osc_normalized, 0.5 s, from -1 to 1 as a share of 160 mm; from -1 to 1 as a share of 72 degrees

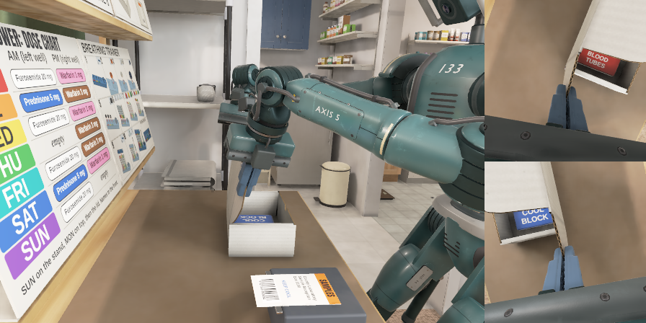R 540 -155 174, 15 34 -93, 99 -2 15, 2. L 536 140 170, 21 -33 -92, -97 -16 -16, 2. Base. Camera 596 796 387, -8 -97 -24, -100 7 3

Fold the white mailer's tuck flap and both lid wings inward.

[-0.057, 0.007, -0.009, 0.020, 0.016, -0.168, 1.00, -0.028, -0.024, -0.008, -0.026, 0.011, 0.147, 1.00, 0.000, 0.000, 0.000]
